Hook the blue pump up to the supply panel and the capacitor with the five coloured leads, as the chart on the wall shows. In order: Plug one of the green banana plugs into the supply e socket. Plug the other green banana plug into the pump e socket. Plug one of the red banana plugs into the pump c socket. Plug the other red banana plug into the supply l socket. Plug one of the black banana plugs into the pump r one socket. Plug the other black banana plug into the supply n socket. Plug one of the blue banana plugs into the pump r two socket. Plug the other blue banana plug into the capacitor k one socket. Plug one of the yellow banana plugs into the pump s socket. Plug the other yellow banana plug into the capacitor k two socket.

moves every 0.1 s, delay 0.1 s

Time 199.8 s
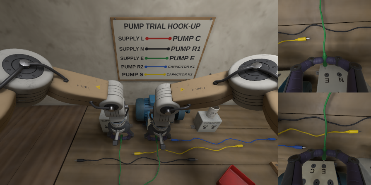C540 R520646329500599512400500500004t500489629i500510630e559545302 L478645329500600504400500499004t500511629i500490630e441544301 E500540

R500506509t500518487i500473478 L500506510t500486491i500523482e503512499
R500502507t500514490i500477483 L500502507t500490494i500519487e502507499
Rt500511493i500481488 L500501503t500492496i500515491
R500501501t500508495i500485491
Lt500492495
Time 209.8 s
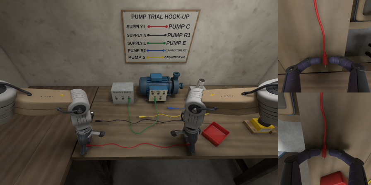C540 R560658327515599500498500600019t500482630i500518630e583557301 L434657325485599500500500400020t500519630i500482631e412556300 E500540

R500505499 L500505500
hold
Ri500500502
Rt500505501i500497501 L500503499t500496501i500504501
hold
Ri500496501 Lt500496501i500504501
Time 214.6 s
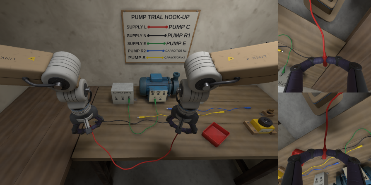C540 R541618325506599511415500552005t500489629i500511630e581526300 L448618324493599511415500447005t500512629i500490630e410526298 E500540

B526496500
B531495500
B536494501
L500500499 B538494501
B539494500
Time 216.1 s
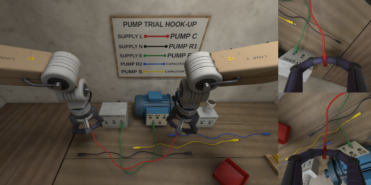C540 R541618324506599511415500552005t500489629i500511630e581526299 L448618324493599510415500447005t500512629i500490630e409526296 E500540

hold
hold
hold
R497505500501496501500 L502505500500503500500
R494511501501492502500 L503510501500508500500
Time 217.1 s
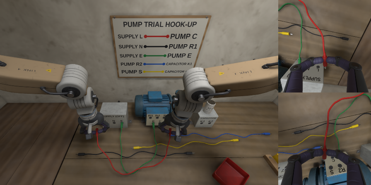C540 R530636329488598513401487508005t500489629i500511630e581538302 L454635329499600507401500490005t500511629i500490630e414536300 E500540

R488529513501484505500t500515489i500476482 L506527512499514499500t500485490i500523482
R493524514501492503500t500517488i500474479e490516503 L503523514500507500500t500483488i500526479
R498520516t500518486i500471476 L501520516501503500500t500482487i500528476
R500515515 L500515515t500481486i500529475
R500511513t500519486i500470476 L500511513t500483487i500528477
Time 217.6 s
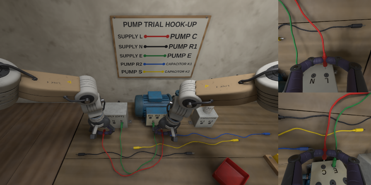C540 R527646337483598512401483498004t500490629i500511630e576547303 L455645336500600507400500500004t500511629i500490630e421545302 E500540

R500506510t500518487i500472478 L500506510t500485489i500525480
R500502508t500515490i500476482 L500502508t500488492i500521485
R500500504t500512493i500481487 L500500504t500491495i500516489
Rt500509495i500485491 Lt500492495i500515490
L500500499
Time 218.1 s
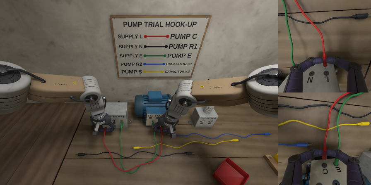C540 R527648340483598512401483498005t500489629i500511630e574549303 L455647340500600507400500499005t500511629i500490630e424546302 E500540

R500500499500499500500
hold
hold
hold
R499500502499502500500 L500500503502500500500
R498500506499503500500 L499500507504501500500
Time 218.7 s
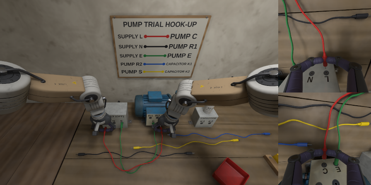C540 R527648341483598512401483497005t500489630i500511630e574549303 L455647340500600508400500499005t500512629i500490630e423546302 E500540

R498500508499502500500 L499501508
R500500508 L499501508502500500500
R500500508 L500500508
R500500508 L500500508
R500500508 L500500508t500490494i500516489
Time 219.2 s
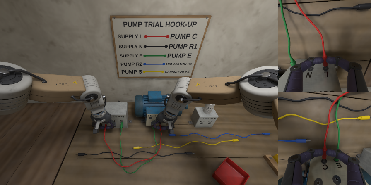C540 R527647346483598510401483500005t500489630i500510630e570550303 L455647345500599511400500500005t500512629i500490630e425547303 E500540

R500500509t500512493i500482488 L500499510t500488492i500519486
R500500509t500514491i500479485 L500500510t500486491i500522483
R501500510t500516489i500476482 L500500511t500484490i500524481
R501501510t500517488i500474479 L500499511t500482487i500526479
R500500508t500519486i500472476 L500499512t500481485i500529476
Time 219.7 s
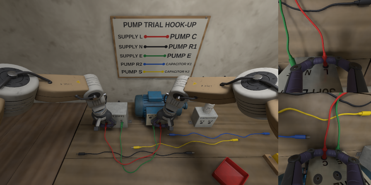C540 R527647349483598510401483500005t500489629i500510630e567551304 L455647348500599511400500500005t500511629i500490630e428549303 E500540

R500500509t500520485i500471476
hold
hold
hold
hold
R500500505 L501499504
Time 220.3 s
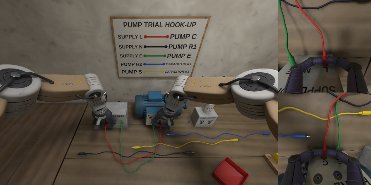C540 R527648349483598510401483500004t500489629i500510630e567551304 L455647349500599511400500500004t500511629i500490630e428549304 E500540

R500500501 L501499501
R500500499 L501499499
R500500498 L501500499
L501500499
hold
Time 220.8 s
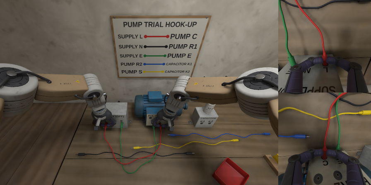C540 R527647347483598511401483500004t500490629i500511630e569551303 L455647348500599512400500500004t500511629i500490630e427548302 E500540

Rt500518487i500473478
Rt500519485i500470475
Rt500517488i500474480
Rt500514491i500478485
Rt500509494i500485491 Lt500485490i500523483
Rt500503498i500494497 Lt500495497i500509495
R500500500t500499500i500501500 L501500500t500501500i500499500
Rt500497500i500503500 Lt500503500i500497500
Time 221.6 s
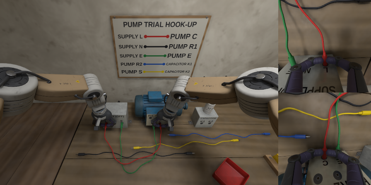C540 R527647347483598511401483500006t500488630i500511631e569550303 L455646348500599512400500500005t500512629i500490630e427548302 E500540

Rt500496500i500504500 L500500500t500504500i500495500
R500500500t500495500i500505500 L500499500t500505500i500494500
R500498499i500504500 L500498499t500504500
R501494497i500502500 L500494497t500501500
R501488496t500499500i500502500 L499488496t500501500i500498500
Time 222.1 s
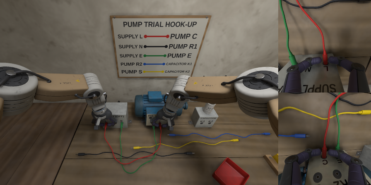C540 R527646347483598511401483500018t500482630i500517631e569549303 L455645348500599512400500500018t500518630i500483630e426547302 E500540

R501478493500502500500i500501500 L499478493500498500500
R503471489500506499500t500499500 L497471489500495500500
R509470484500514497500e514474498 L491471484500486500500
R513474479500523495500 L485475479500477500500
R516479477500528493500 L482480477501472500500
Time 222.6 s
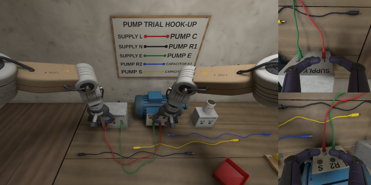C540 R529633342488598513402486515020t500481630i500518631e576538302 L452632343498599512401500485020t500519630i500482630e417537301 E500540

R518481477499531493500 L481483476501469501500
R518484477498531493500 L481485476501469501500e484487494
R517485479497529493500e494486498 L483486478500471501500e490483495
R512489483497522495500e492484498 L487490483500478501500e494485495
R509493488498515497500e493486498 L490494489500485501500e497488496
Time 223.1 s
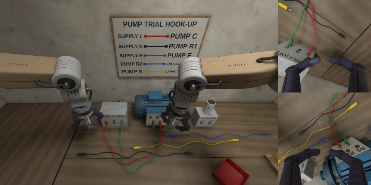C540 R539623331507599513423497563020t500481630i500518631e576531301 L442624331491599512423500437020t500519630i500482630e408530298 E500540

R505497494499508498500e495492499 L495497494499492500500e500492498
hold
R500501499 L501501499500500500500
hold
hold
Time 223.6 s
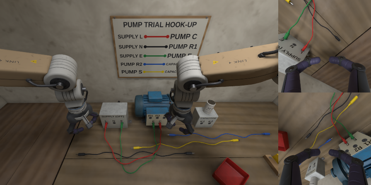C540 R541622329511599511429500571020t500481630i500518631e575529301 L441622329490599511430500429020t500519630i500482630e408528297 E500540

B499500500
B491500500
B478499501
B469499501
B471500501
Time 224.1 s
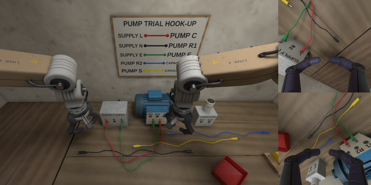C540 R541622329511599511429500571020t500481630i500518631e575529300 L441622328490599511429500429020t500519630i500482630e408528297 E500540

B485500500
hold
hold
hold
hold
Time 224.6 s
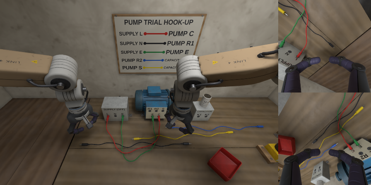C540 R541623329511599510429500571020t500481630i500518631e575529300 L441623329490599510429500429020t500519630i500482630e408528297 E500540

R504503498500506500500 L498503498500494500500
R508507499500513500500 L496507498500487500500
R512511498500520500500 L494511498500479500500
R516514497500526500500 L491513497500474500500
R518516497500529500500 L490516496500471500500
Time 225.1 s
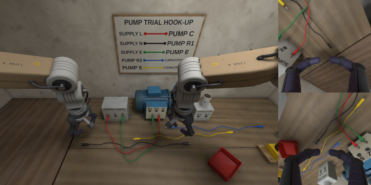C540 R545626329513599508447500585020t500481630i500518631e578533301 L438626328487599508448500415020t500519630i500482630e408533298 E500540

R518518497500529500500 L490518497501471500500
R517523496501526500500 L490522497501474500500
R517528497501523500500 L491528496500477500500
R514531497500516500500e503519501 L493531497500484500500e502518502
R510530498500509500500 L494529498500491500500
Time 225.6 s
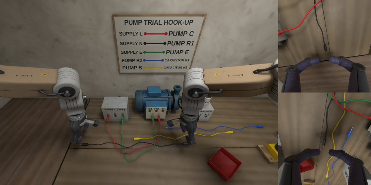C540 R555639327515599501495500600020t500481630i500518631e582543302 L433639327485599501495500400020t500519630i500482630e407542299 E500540

R507523498501504500500 L496523498500495500500
R504515499501502500500 L498515498
R502507499500501500500 L499507499501499500500
hold
L500501499
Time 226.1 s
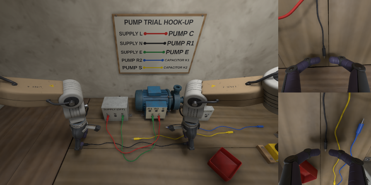C540 R557646327515599500500500600020t500481630i500518631e582548302 L431646326485599500501500400020t500519630i500482630e408547299 E500540

hold
R500501499
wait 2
R501504499 L500504499
R501509500 L500509499
R502516501 L500516499
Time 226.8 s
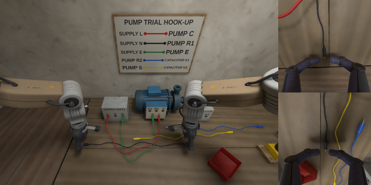C540 R557649327515599500500500600020t500481630i500518631e582549302 L431649327485599500501500400020t500519630i500482630e408548299 E500540

R502521502 L499522499
R501521501 L499520500e502519499
R500517500e498516498 L500516499
R500512499e500514498 L500512498
R501509498 L500508499
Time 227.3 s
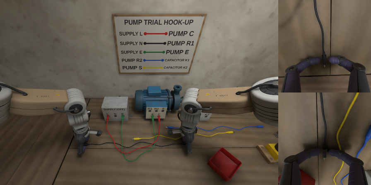C540 R557658328515599500500500600020t500481630i500518631e580557301 L431658326485599500501500400020t500519630i500482630e409556299 E500540

L500504499
Ri500501501 Lt500500501i500499501
Rt500505501i500496501 Lt500495501i500504501
hold
Ri500496501
Rt500502501i500496501 Lt500498501i500504501
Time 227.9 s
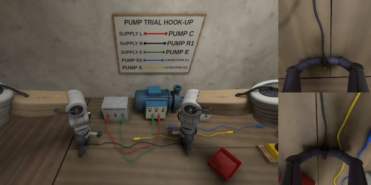C540 R557658328515599500499500600012t500486629i500514630e580557301 L431658327485599500501501400012t500514629i500486630e409556299 E500540

R500503499t500502501i500496501 Lt500498501i500504501
Rt500500501i500501501 Lt500498501i500501501
Rt500501499i500495498 Lt500500499i500503499
Rt500505496i500489493 Lt500496497i500509495
Rt500509495i500484491 Lt500492495i500515491
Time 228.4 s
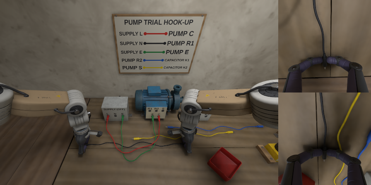C540 R557658328515599500499500600008t500487629i500512629e580557301 L431658327485599500501501400009t500513629i500488630e409556299 E500540

Ri500486492 L500502499t500491495i500515491
Rt500509496i500486493 Lt500490495i500515492
hold
Ri500485492
Rt500509495
